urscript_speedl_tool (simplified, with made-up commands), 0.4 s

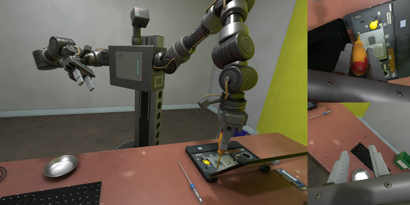R -244 114 514, 54 46 -71, -43 -57 -70, 36. L 237 259 393, 0 100 0, 26 0 97, 25. Camera 389, 2 32 95, 100 -5 0

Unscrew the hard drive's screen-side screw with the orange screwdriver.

right: speedl(in_tool([0.000, 0.000, 0.000, 0.00, 0.00, 0.00]), a=5)
right: rq_move(170)
left: speedl(in_tool([0.002, -0.005, 0.000, 0.01, -0.01, -2.05]), a=5)
left: rq_move(255)
